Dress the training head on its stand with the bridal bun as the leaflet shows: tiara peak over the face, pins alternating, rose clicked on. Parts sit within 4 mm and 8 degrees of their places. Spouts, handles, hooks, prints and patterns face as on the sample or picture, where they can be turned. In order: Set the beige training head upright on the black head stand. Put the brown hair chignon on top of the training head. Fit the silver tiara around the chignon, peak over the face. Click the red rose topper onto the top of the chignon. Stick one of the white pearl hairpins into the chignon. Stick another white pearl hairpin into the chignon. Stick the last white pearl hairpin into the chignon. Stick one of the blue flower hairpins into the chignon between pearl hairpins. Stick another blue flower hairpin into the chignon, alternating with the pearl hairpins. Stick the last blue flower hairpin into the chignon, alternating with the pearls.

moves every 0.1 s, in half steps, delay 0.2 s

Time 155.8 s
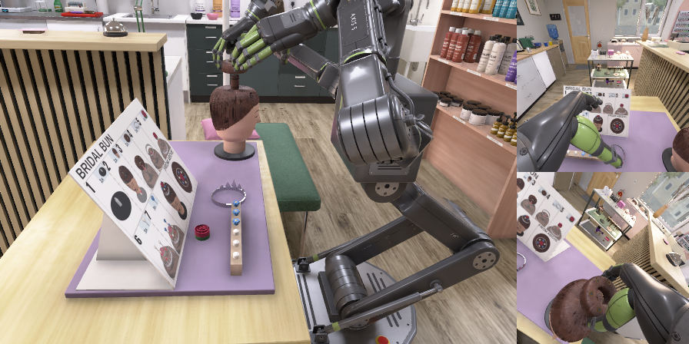C528 R482557533500600500402500480078t515502624i524595626m506596625r490542556l478542551e523550600 L500536446467580550590511543096t515512623i521394624m504394625r487393622l472396602e542545371

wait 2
R503500500500502500500
R506502501
R506506501503504500500
R504508499
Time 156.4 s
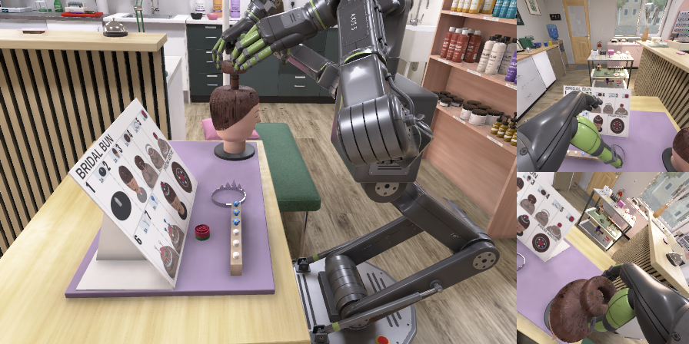C528 R482557534501600500402500480078t515502624i524595626m506596625r490542556l478542551e523551600 L500536446467580550590511543096t515512623i521394624m504394625r487393622l472396602e542545371

R503508497
R502510499
R501510502
R501510502
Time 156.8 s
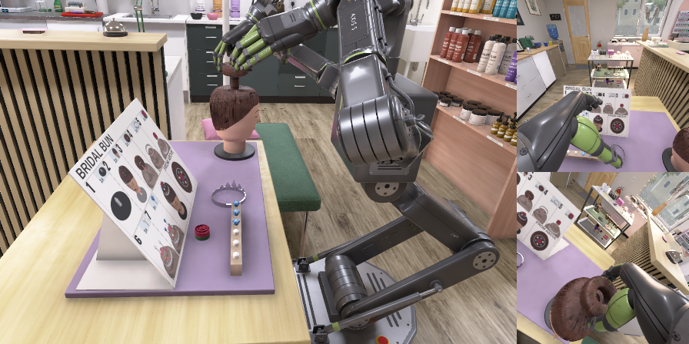C528 R482559533500600501402501482078t515502624i524595626m506596625r490542556l478542551e523551600 L500536446467580550590511543096t515512623i521394624m504394625r487393622l472396602e542545371

R500508500
R500510500
R502510499
R502510499
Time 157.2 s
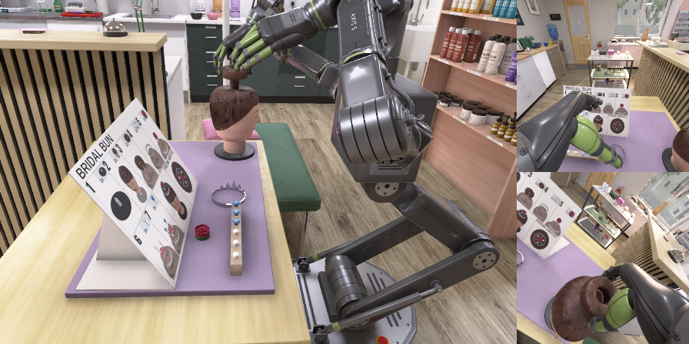C528 R482562534501600501402501482078t515502624i524595626m506596625r490542556l478542551e523552601 L500536446467580550590511543096t515512623i521394624m504394625r487393622l472396602e542545371

R500508500
R501508502
R503510500
R502510499
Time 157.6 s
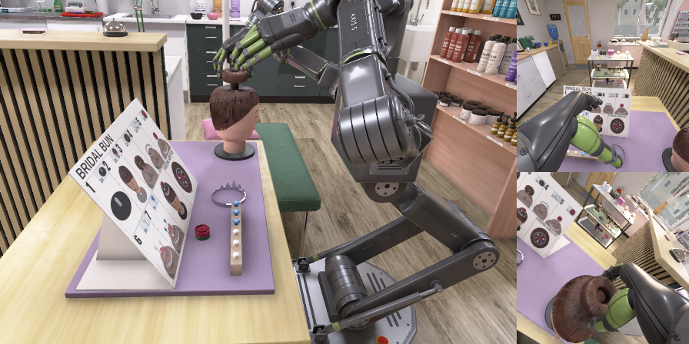C528 R482564534500600501402501482078t515502624i524595626m506596625r490542556l478542551e523554602 L500536446467580550590511543096t515512623i521394624m504394625r487393622l472396602e542545371

R500510500
R500510500
R503510500
R503510500
